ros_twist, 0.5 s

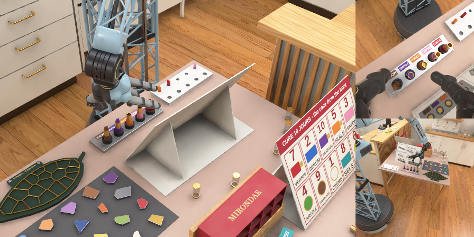R 484 -483 996, -32 33 -88, 59 80 9, 74, tips 0 -57 176, 30 124 157, 0 40 178, -30 125 157. Base. Camera 1425 -1145 1982, -52 52 -68, 69 72 2

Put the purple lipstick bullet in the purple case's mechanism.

twist: {linear: {x: -0.005, y: -0.001, z: 0.000}, angular: {x: -0.16, y: -0.70, z: 1.11}}
gripper: {position: 0.041}
thumb: {thumb_x: 0.000, thumb_y: 0.030, thumb_z: 0.000}
index: {index_x: 0.000, index_y: 0.000, index_z: 0.000}
middle: {middle_x: 0.000, middle_y: -0.023, middle_z: 0.000}
ring: {ring_x: 0.000, ring_y: 0.000, ring_z: 0.000}
cmd_vel: {linear: {x: 0.000, y: 0.000}, angular: {z: 0.000}}
